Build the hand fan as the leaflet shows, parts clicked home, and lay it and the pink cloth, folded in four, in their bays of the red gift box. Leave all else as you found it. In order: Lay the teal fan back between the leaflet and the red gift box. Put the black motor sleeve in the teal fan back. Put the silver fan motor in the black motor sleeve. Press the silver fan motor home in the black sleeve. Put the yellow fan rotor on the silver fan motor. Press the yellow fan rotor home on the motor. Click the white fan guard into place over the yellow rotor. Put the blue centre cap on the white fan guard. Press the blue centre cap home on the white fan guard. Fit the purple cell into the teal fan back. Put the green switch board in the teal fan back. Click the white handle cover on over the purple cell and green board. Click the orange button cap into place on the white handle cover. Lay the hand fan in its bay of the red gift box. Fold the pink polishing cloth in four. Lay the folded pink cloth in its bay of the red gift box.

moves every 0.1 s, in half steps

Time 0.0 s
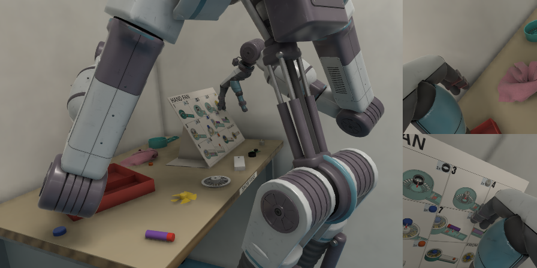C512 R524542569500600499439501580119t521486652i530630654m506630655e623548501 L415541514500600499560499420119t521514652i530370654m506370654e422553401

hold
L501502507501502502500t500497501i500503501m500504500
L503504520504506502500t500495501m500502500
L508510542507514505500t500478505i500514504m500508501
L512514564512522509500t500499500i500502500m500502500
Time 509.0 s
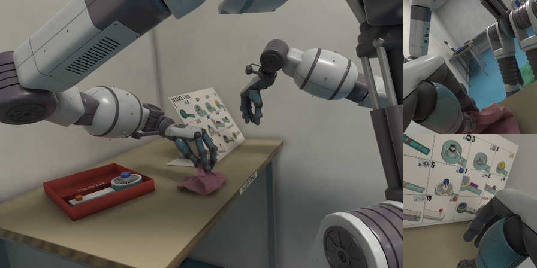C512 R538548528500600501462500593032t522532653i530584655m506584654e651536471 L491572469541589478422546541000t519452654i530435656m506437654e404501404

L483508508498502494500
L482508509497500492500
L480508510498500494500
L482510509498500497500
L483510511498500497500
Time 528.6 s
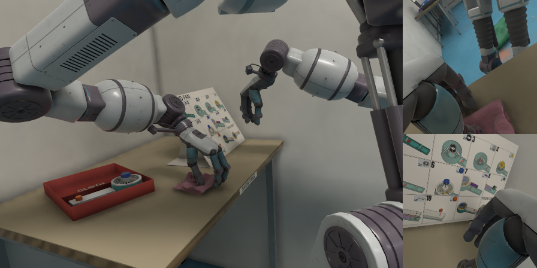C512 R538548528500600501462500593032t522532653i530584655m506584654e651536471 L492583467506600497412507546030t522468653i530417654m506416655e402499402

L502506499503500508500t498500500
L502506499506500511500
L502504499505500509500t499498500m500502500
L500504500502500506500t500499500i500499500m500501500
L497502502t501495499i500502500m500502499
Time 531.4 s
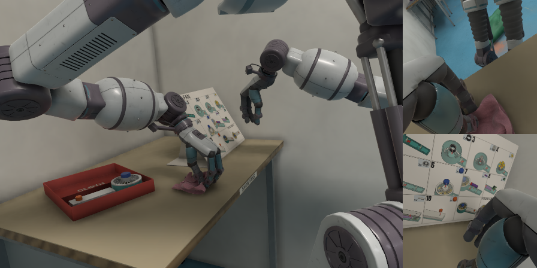C512 R538548528500600501462500593032t522532653i530584655m506584654e651536471 L490584469499600500412499547000t522451652i530432654m506435652e402498403

L500498500t502487495
hold
L500498500
L500496500
L500494500
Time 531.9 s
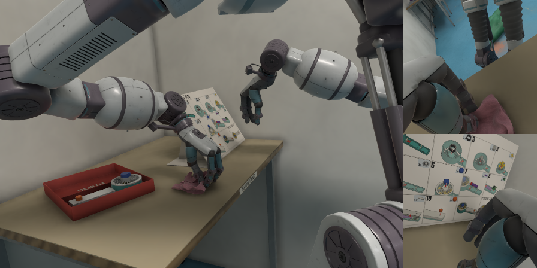C512 R538548528500600501462500593032t522532653i530584655m506584654e651536471 L490583469499600500412499547000t522451652i530432654m506436652e402498403

L500494500501500502500
L502492499502502503500
L503488500505502506500
L501482502506500508500
L498476501506498511500
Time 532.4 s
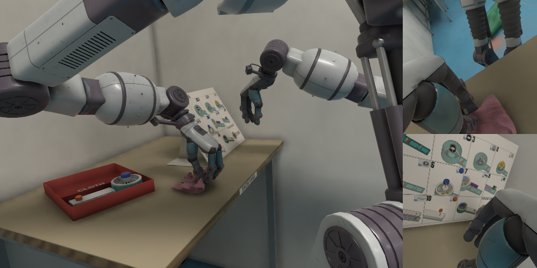C512 R538548528500600501462500593032t522532653i530584655m506584654e651536471 L489580469494600504412493547000t522451652i530432654m506436652e401497403

L494470499506500511500
L493466501506498511500
L490462503507498512500
L488458501507496515500
L488458501507496515500
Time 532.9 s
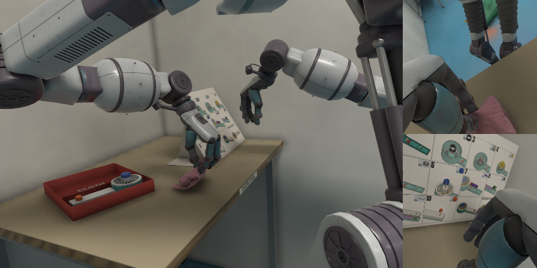C512 R538548528500600501462500593032t522532653i530584655m506584654e651536471 L487572470484598509412482545000t522451652i530432654m506436652e399493402

L488456501505496513500
L485456504504496512500
L484454505505492509500e490472500
L482454506503490508500
L482452506502490506500
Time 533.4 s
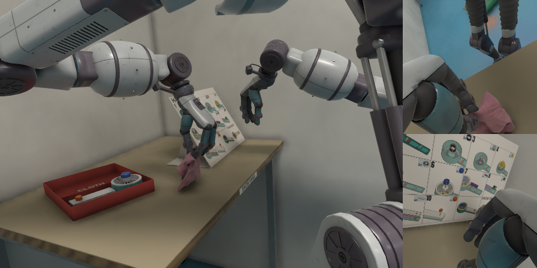C512 R538548528500600500462500593032t522532653i530584655m506584654e651536471 L482559471473596512412471538000t522451652i530432654m506436652e397486402

L482450506502490506500
L481452505502488506500
L481458505502490506500
L488468504501492504500
L492478503501494504500
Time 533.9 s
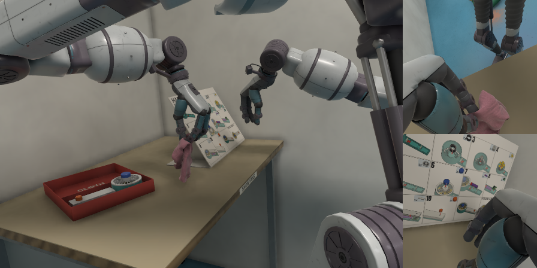C512 R538548528500600501462500593032t522532653i530584655m506584654e651536471 L478548472468594511411466530000t521451652i530432654m506436652e395481400

hold
hold
hold
hold
hold
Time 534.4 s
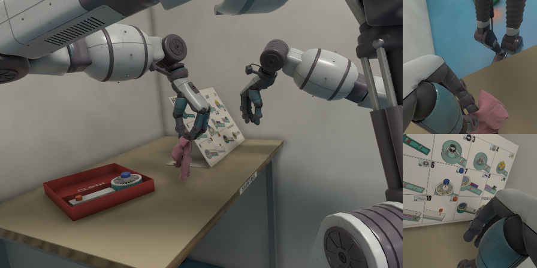C512 R538548528500600501462500593032t522532653i530584655m506584654e651536471 L478548472467594511411465529000t521451652i530432654m506436652e395481400

hold
hold
hold
hold
hold
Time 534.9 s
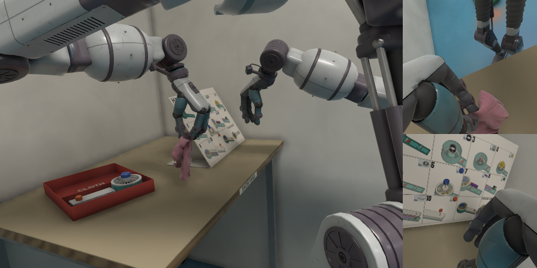C512 R538548528500600501462500593032t522532653i530584655m506584654e651536471 L478548472467594511411465529000t521451652i530432654m506436652e395481400

hold
hold
hold
hold
hold
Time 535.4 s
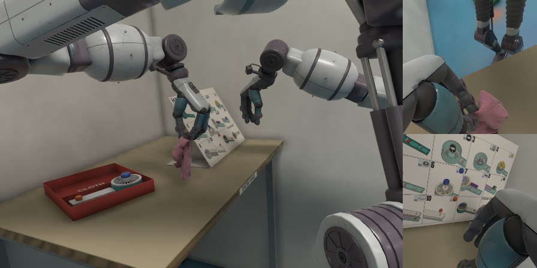C512 R538548528500600501462500593032t522532653i530584655m506584654e651536471 L478548472467594511411465529000t521451652i530432654m506436652e395481400

hold
L493494501500498500500
L486488501500494500500
L471478502500490500500
L462470504500486500500
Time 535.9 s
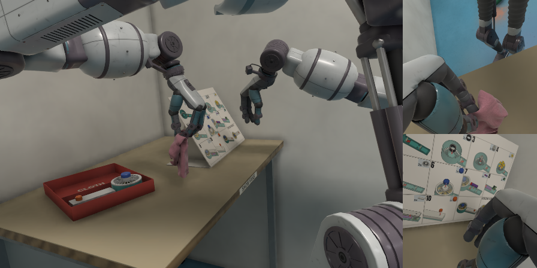C512 R538548528500600500462500593032t522532653i530584655m506584654e651536471 L475545473467594510410465526000t521451651i530432654m506436652e394479398

L451462505499480498500m501502500
L445462505499478498500
L435466505500476500500
L428474506500474500500t502486495i499512496m500502499
L419482507500470500500
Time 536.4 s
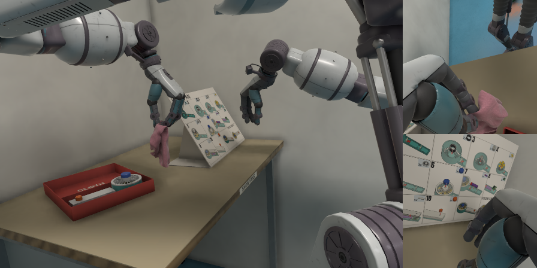C512 R538548528500600500462500593032t522532653i530584655m506584654e651536471 L458536474466594502406466505000t521451652i529433654m506436653e391471388

L414488507500470500500
L407494507500468500500
L405496508500468500500m500502499
L405496508500468500500
L407496507501468502500
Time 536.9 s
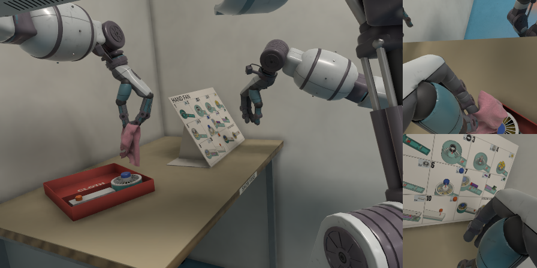C512 R538548528500600501462500593032t522532653i530584655m506584654e651536471 L437535475467594493408467482000t521451652i529433654m506437652e389463376

L408498506501468502500
L410498505500470500500
L411500506500474500500
L417502507501478502500
L424506506500482503500
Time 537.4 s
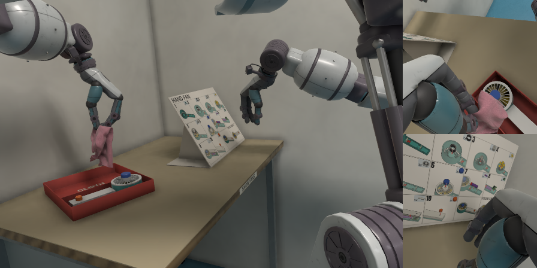C512 R538548528500600501462500593032t522532653i530584655m506584654e651536471 L415535476470594485415467459000t521451652i529433654m506437652e389458369

L428506506500482503500
L431506506500484500500
L430506504500484500500
L428506506501484502500
L430506504501484502500
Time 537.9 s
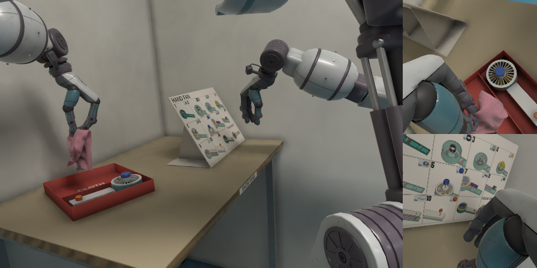C512 R538548528500600501462500593032t522532653i530584655m506584654e651536471 L394537478472594480423466446000t521451652i529433654m506437652e389458368

L435506505501486502500e500494503
L444506503500488500500
L458502505501490502500
L474504503498494501500
L487500503
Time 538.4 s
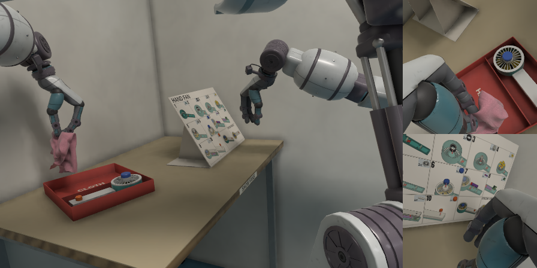C512 R538548528500600500462500593032t522532653i530584655m506584654e651536471 L383538478474594477428466440000t521451652i529433654m506437652e389458369

hold
L499498498501500502500
hold
hold
hold
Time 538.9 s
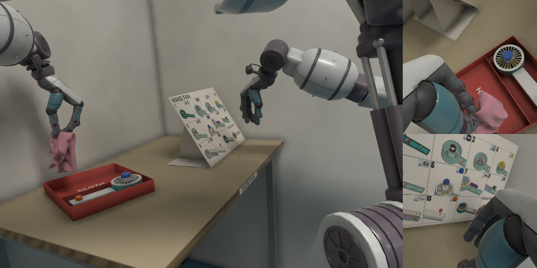C512 R538548528500600501462500593032t522532653i530584655m506584654e651536471 L383538478474594478428466440000t521451652i529433654m506437652e389458369

hold
hold
hold
hold
hold
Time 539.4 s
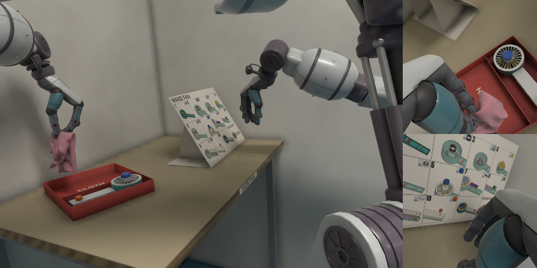C512 R538548528500600501462500593032t522532653i530584655m506584654e651536471 L383538478474594478428466440000t521451652i529433654m506437652e389458369

hold
hold
L500508500
L499518498
L498532494500498500500
